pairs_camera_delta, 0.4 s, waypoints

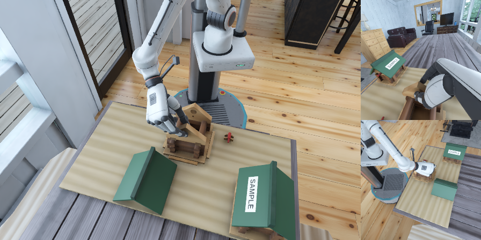R 18 35 878, 64 62 46, -28 74 -61, 5, tips 22 48 175, 23 86 177, 10 63 89, -14 60 79, -31 59 72. Base. Camera 872, 0 -64 -77

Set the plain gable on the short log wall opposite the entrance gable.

position x=+0 y=+4 z=+5 rotation rx=+0.8 ry=+0.1 rz=+0.9 grip=-5 thumb thumb_x=+2 thumb_y=+16 thumb_z=-5 index index_x=+2 index_y=-16 index_z=-5 middle middle_x=+0 middle_y=-1 middle_z=+1 ring ring_x=+0 ring_y=+0 ring_z=+0 little little_x=+1 little_y=+0 little_z=+0 | base forward=+0 left=+0 turn_left=+0.0
